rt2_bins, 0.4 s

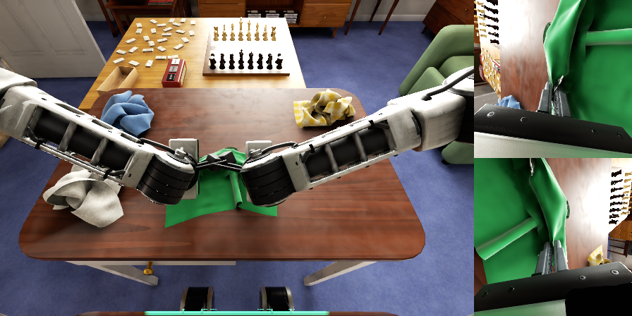R 393 -40 836, 63 1 -78, 78 1 63, 6. L 401 100 837, 64 1 -77, -77 -1 -64, 6. Base. Head 0 54. Camera 113 0 1260, 58 0 -81, 0 -100 0

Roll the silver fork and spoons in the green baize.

0 132 128 125 126 164 128 243 131 128 124 128 168 126 243 128 128 128 128 128
